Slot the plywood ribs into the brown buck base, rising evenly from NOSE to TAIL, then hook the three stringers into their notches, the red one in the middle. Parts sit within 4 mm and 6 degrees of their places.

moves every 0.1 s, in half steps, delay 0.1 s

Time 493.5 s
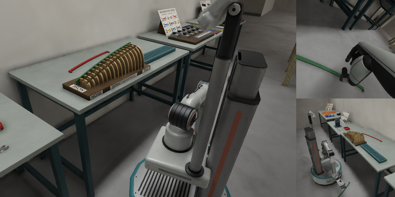C530 R607815585500600503512497599013t524542655i525592657m509562605r486557594l470556585e600649536

R496570496
R498572498
R498562500
R498552498
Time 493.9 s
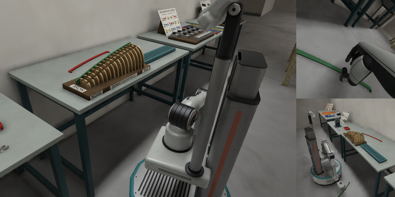C530 R606830585500600503511497599013t524542655i525592657m509562605r486557594l470556585e599665535

R500538498
R502526500
R500512500
hold
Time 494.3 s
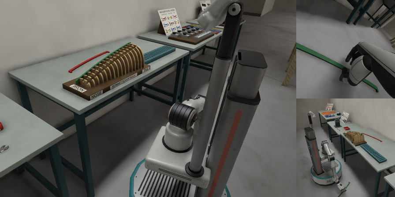C530 R606839584500600503512497599013t524542655i525592657m509562605r486557594l470556585e598674533

R500500500
hold
hold
hold
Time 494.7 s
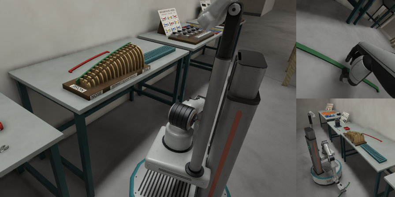C530 R606840584501600504512496599013t524542655i525592657m509562605r486557594l470556585e598675533

hold
hold
hold
R502498502
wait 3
R500502500
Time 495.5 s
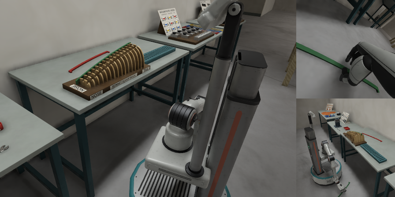C530 R607840585501600504512496599013t524542655i525592657m509562605r486557594l470556585e598675533

R498506500
R498508500
R498510502498502498500
R500510502
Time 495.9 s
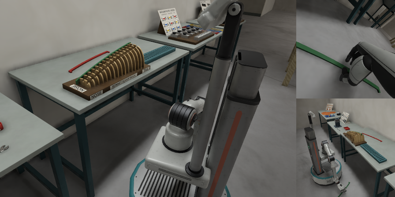C530 R606841585501600503512497599013t524542655i525592657m509562605r486557594l470556585e597677533

R500510500
R500510500
R500508500
R500508500
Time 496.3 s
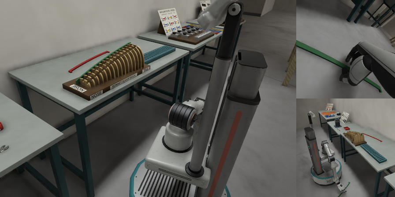C530 R606844585501600503512497599013t524542655i525592657m509562605r486557594l470556585e596680532

R500508498
R500506500
R500502502
R500504500
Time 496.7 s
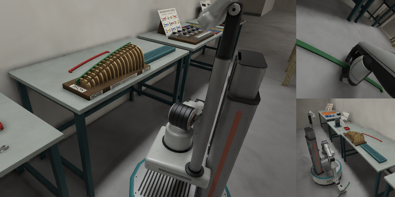C530 R606846585501600503512497599013t524542655i525592657m509562605r486557594l470556585e596681532

R500504500
R500504500
R500504500
R500504498
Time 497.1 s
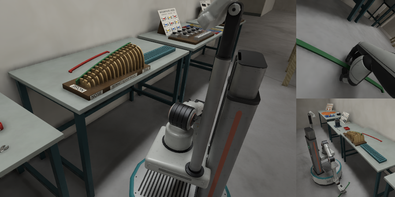C530 R606847585501600503512497599013t524542655i525592657m509562605r486557594l470556585e595682531

R500498500
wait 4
Ri500499500
hold
R500500500t500504500i500495500
hold
R500500498t500504500i500495500
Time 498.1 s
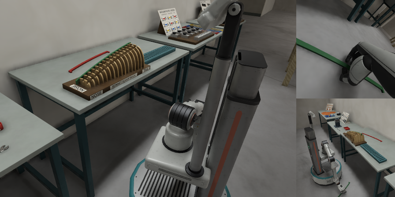C530 R607847585501600503512497599011t524544655i525590657m509562605r486557594l470556585e595683531

Rt500503500i501495500
Ri501495500
Rt500502500i501495500
Rt500503500i500495500
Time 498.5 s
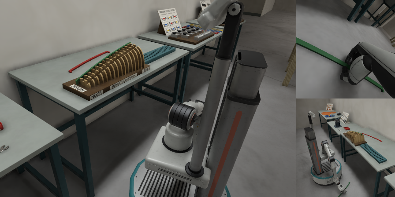C530 R607847585501600503513497599005t524547655i526585657m509562605r486557594l470556585e595683531

Rt500499499i500499499
Rt501505497i501494497m500500498r499501498l500500498
Rt502510495i502490494m500499495r500500496l501500496
Rt502514494i502487493r500500496
Ri502488494m500500495r500500496l501501496
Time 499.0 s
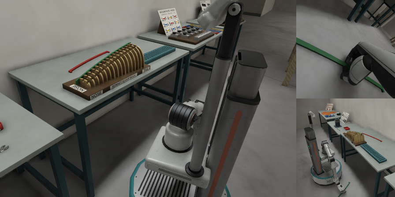C530 R606847585501600503513497599002t525549654i526582656m509561602r486557591l470556582e595683531

Rt502514494i503487494m500500495r500500496l501501496
Rr500500496
Rm500500496r500501496l500501497
Rt501514494i501487493m500500496r500501496l500501497
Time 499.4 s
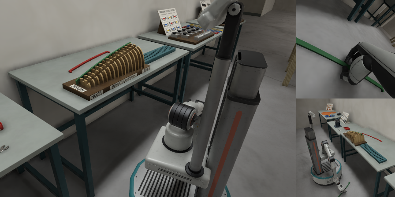C530 R606847585501600503513497599001t525549654i527582656m509561596r486557586l470557578e595683531

hold
Rm500501496r499501497l500501497
R500500500
hold
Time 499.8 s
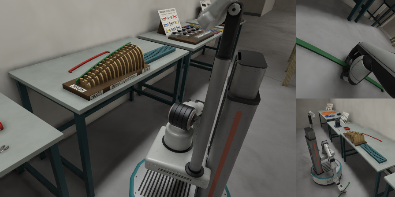C530 R606847585501600503512497599002t524549654i526582656m509562591r486558582l470558574e595683531

Rm500502498r500502498l500501498
R500494500
R500484500
R500476500
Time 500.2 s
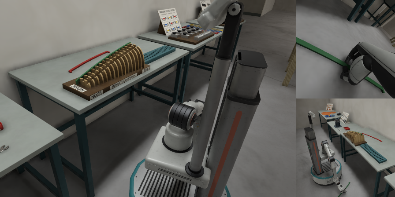C530 R606846585501600503512497599003t524549654i526582656m509564589r486560580l469559572e596682531

R500472500r499501499
R500466502
R500462500
R500452500
